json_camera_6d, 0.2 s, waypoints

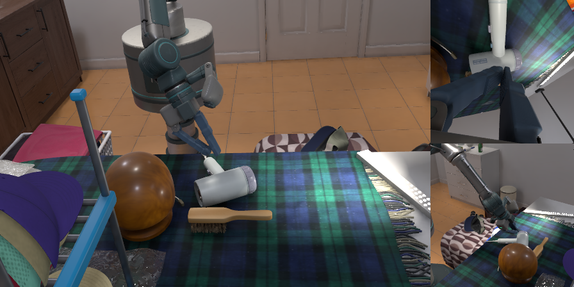R -5 19 1029, 50 86 15, 87 -48 -15, 1. Camera 1446, -8 -85 -52
{"arm": {"position": [-0.005, 0.019, 1.029], "rotation": [0.051, -0.205, 0.977, 0.867, -0.476, -0.145], "gripper": 0.001}}

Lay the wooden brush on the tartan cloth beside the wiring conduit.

{"arm": {"position": [0.001, 0.021, 1.019], "rotation": [-0.111, -0.160, 0.981, 0.882, -0.470, 0.023], "gripper": 0.015}}
